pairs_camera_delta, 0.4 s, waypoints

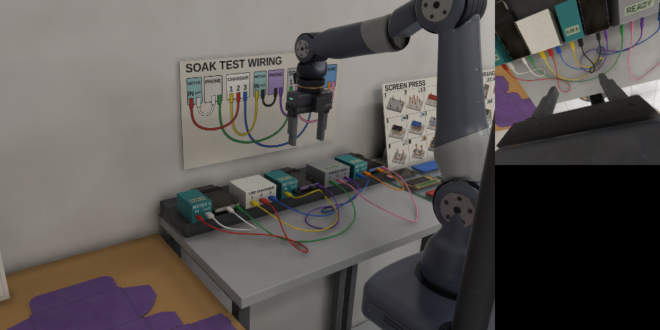R 150 -69 1180, -2 93 36, 84 -18 51, 80. Base. Camera 591, 1 -94 -35

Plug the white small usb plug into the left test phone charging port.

position x=+27 y=-19 z=+0 rotation rx=-0.3 ry=+0.2 rz=-0.6 | base forward=+0 left=+0 turn_left=+0.0
